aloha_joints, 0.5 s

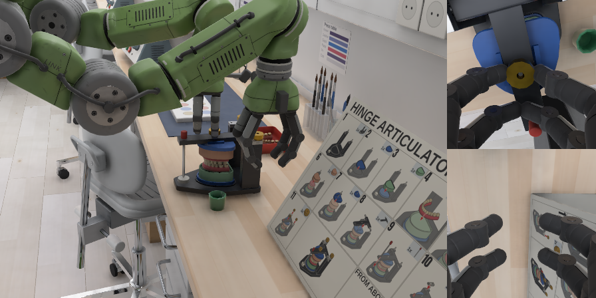R joints -6 -11 53 76 105 165 110, 474 -155 1014, 0 0 -100, 100 2 0, 32, tips 19 -24 146, 18 24 147, -18 23 146, -18 -23 147. L joints -22 -34 84 53 132 131 -133, 420 64 985, 0 0 -100, -29 -96 0, 18, tips 19 16 147, 18 -19 146, -18 -6 142, -18 6 142. Torso joints 833. Base. Camera 150 -924 1396, 27 87 -41, 96 -28 4
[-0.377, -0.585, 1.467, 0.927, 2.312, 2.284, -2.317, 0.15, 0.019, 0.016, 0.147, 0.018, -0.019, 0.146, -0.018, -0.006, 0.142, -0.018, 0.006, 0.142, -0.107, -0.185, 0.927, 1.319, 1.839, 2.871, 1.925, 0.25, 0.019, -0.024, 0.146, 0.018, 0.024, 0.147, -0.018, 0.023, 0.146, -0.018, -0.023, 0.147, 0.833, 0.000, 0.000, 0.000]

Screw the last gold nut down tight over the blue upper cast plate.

[-0.361, -0.593, 1.481, 0.916, 2.318, 2.273, -2.655, 0.03, 0.018, 0.005, 0.143, 0.018, -0.003, 0.140, -0.018, -0.001, 0.140, -0.018, 0.000, 0.140, -0.108, -0.184, 0.922, 1.322, 1.841, 2.869, 1.928, 0.26, 0.018, -0.024, 0.146, 0.018, 0.025, 0.147, -0.018, 0.024, 0.146, -0.018, -0.023, 0.146, 0.834, 0.000, 0.000, 0.000]
